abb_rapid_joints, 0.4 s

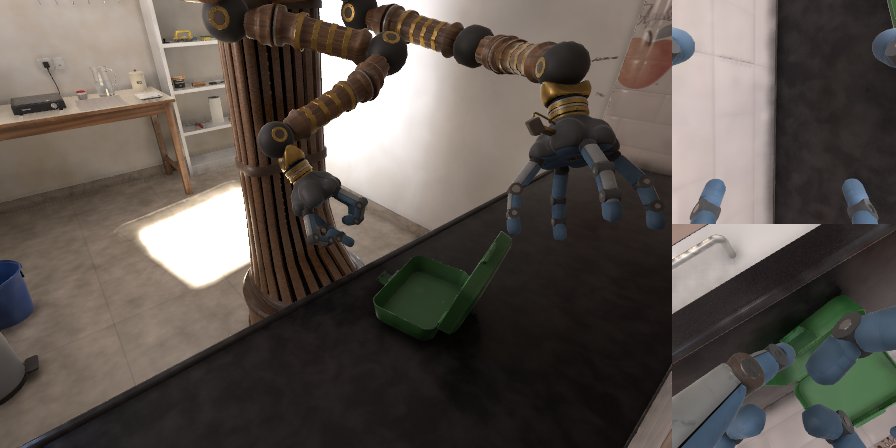R joints -48 81 122 129 -24 -90 -117, 622 -253 87, 60 25 -76, 70 29 65, 15, tips 0 0 179, 34 0 132, 0 34 132, -34 0 132. L joints 10 78 -77 52 72 -51 79, 1011 -79 245, 51 -41 -75, -74 -66 -14, 184, tips 0 101 179, 102 0 179, 0 -102 179, -102 0 179. Torso joints 381. Camera 1171 -710 560, -68 52 -51, 62 79 -2
T_ROB_R: MoveAbsJ [-48.0,81.0,121.8,129.5,-24.0,-90.0,-117.1], vmax, fine, tool0;
T_ROB_R: g_MoveTo 14.6;
T_ROB_R: Set_thumb [0.0,0.0,178.6];
T_ROB_R: Set_index [34.2,0.2,132.0];
T_ROB_R: Set_middle [0.1,34.2,131.6];
T_ROB_R: Set_ring [-34.2,0.1,132.0];
T_ROB_L: MoveAbsJ [9.6,78.3,-77.3,51.7,71.7,-51.3,79.3], vmax, fine, tool0;
T_ROB_L: g_MoveTo 183.6;
T_ROB_L: Set_thumb [0.0,101.3,178.7];
T_ROB_L: Set_index [102.0,0.0,179.1];
T_ROB_L: Set_middle [0.0,-101.9,179.1];
T_ROB_L: Set_ring [-102.0,0.0,179.1];
Set_torso [380.5];

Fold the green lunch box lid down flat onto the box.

T_ROB_R: MoveAbsJ [-48.0,81.0,121.8,129.5,-23.9,-90.0,-117.1], vmax, fine, tool0;
T_ROB_R: Set_thumb [0.0,0.6,178.7];
T_ROB_R: Set_index [34.1,0.3,132.1];
T_ROB_R: Set_middle [0.0,33.8,132.1];
T_ROB_R: Set_ring [-34.1,0.1,132.1];
T_ROB_L: MoveAbsJ [3.6,75.7,-74.4,38.2,73.5,-46.7,70.0], vmax, fine, tool0;
T_ROB_L: g_MoveTo 183.4;
T_ROB_L: Set_thumb [0.0,101.1,178.8];
T_ROB_L: Set_index [102.0,0.0,179.2];
T_ROB_L: Set_middle [0.0,-102.0,179.2];
T_ROB_L: Set_ring [-102.0,0.0,179.2];
